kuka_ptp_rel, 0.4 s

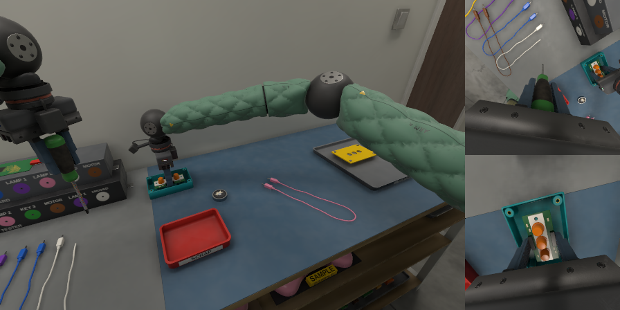R joints 105 9 -111 68 -69 79 -27, 922 91 35, -1 0 -100, 99 -15 -1, 49. L joints 116 52 -96 98 108 -102 81, 763 314 265, 0 0 -100, 55 -84 0, 29. Torso joints 455. Base. Camera 267 210 487, 74 -44 -51, -53 -85 -4

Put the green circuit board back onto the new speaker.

R: PTP_REL {A1 -0.18, A2 -0.06, A3 0.00, A4 -0.15, A5 -0.09, A6 -0.04, A7 -0.06}
R: GRIP(42.4)
L: PTP_REL {A1 -0.03, A2 -0.03, A3 -0.01, A4 -0.06, A5 -0.01, A6 0.01, A7 -0.03}
L: GRIP(10.4)
